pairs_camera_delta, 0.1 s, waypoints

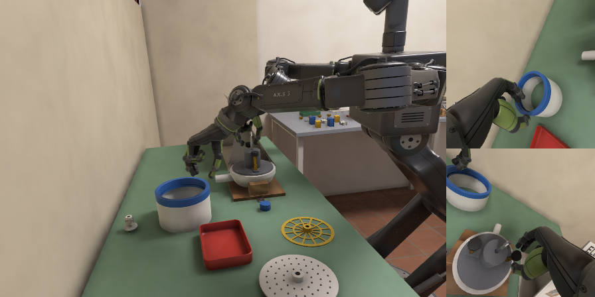R 90 -25 1054, 7 95 30, -99 2 16, 32, tips 15 23 124, 24 70 126, 6 70 125, -10 40 65, -21 39 59. L -54 63 804, -10 99 12, 90 14 -41, 35, tips 15 -22 124, 24 -72 125, 6 -71 126, -10 -40 66, -22 -39 60. Base. Camera 457, -7 -95 -31

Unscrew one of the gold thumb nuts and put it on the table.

R: position x=+0 y=+1 z=-1 rotation rx=+0.2 ry=-0.9 rz=-0.5 grip=-1 thumb thumb_x=+0 thumb_y=+0 thumb_z=+0 index index_x=+0 index_y=+0 index_z=+0 middle middle_x=+0 middle_y=+0 middle_z=+0 ring ring_x=+0 ring_y=+0 ring_z=+1 little little_x=+0 little_y=+0 little_z=+0 | L: position x=+0 y=+1 z=-1 rotation rx=+0.1 ry=+0.1 rz=-0.3 thumb thumb_x=+0 thumb_y=-1 thumb_z=+0 index index_x=+0 index_y=+0 index_z=+0 middle middle_x=+0 middle_y=+0 middle_z=+0 ring ring_x=+0 ring_y=+0 ring_z=+0 little little_x=+0 little_y=+0 little_z=-1 | base forward=+0 left=+0 turn_left=+0.0
